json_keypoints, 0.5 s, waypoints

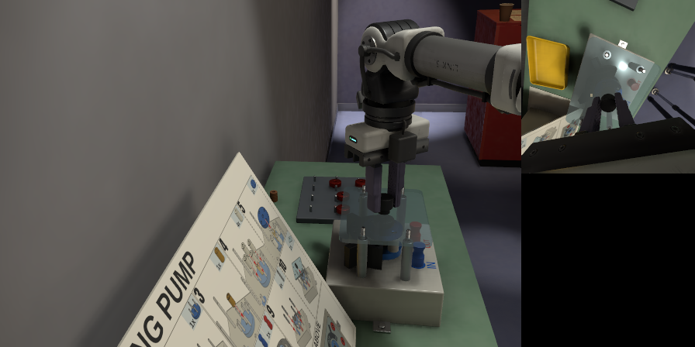R 609 13 997, 0 0 -100, -82 -57 0, 25. Base. Camera 645 715 1348, 19 -90 -40, -98 -18 -5
{"arm": {"points": [609.1, 13.5, 1117.4, 627.0, 26.3, 997.3, 590.3, 0.6, 997.4]}, "base": [0.0, 0.0, 0.000]}

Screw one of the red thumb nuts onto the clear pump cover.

{"arm": {"points": [609.1, 13.5, 1120.3, 633.2, 30.6, 1000.2, 584.2, -3.7, 1000.4]}, "base": [0.1, 0.0, 0.000]}
